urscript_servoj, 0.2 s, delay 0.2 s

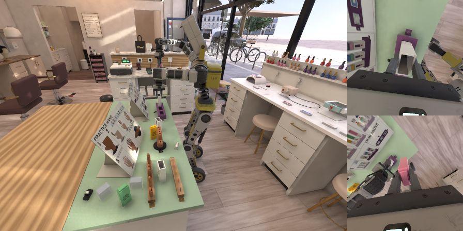R joints 135 45 -117 99 -59 93 -118, 420 -220 398, 0 0 -100, -25 -97 0, 23. L joints 90 -1 -108 82 92 -72 9, 405 -72 125, 0 0 -100, -96 -29 0, 34. Torso joints 455. Base. Camera 139 1243 696, 8 -86 -51, -99 -10 2
servoj([2.3646, 0.7860, -2.0387, 1.7306, -1.0250, 1.6219, -2.0662]) # right
rq_move(201) # right
servoj([1.5678, -0.0202, -1.8885, 1.4238, 1.6105, -1.2569, 0.1614]) # left
rq_move(177) # left
set_torso([0.455])
set_base([0.000, 0.000, 0.0000])

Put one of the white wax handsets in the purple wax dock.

rq_move(255) # right
servoj([1.5603, -0.0246, -1.8925, 1.4206, 1.6044, -1.2522, 0.1645]) # left
rq_move(201) # left
set_base([0.000, 0.000, 0.0002])
